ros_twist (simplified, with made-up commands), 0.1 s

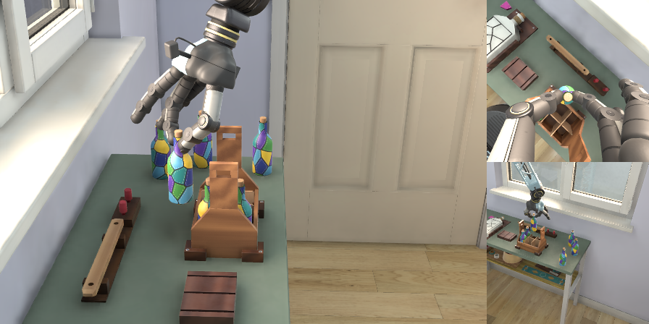R 771 -163 214, 36 28 -89, 66 -75 4, 12, tips 0 -20 175, 30 99 174, 0 15 177, -30 101 174. Base. Camera 605 906 670, 5 -90 -42, -100 -5 1

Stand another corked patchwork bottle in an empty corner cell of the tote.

twist: {linear: {x: -0.124, y: -0.182, z: 0.010}, angular: {x: 0.00, y: 0.00, z: 0.00}}
gripper: {position: 0.000}
thumb: {thumb_x: 0.000, thumb_y: 0.000, thumb_z: 0.000}
index: {index_x: 0.000, index_y: -0.019, index_z: 0.005}
middle: {middle_x: 0.000, middle_y: 0.000, middle_z: 0.000}
ring: {ring_x: 0.000, ring_y: -0.012, ring_z: 0.003}
cmd_vel: {linear: {x: 0.000, y: 0.000}, angular: {z: 0.00}}
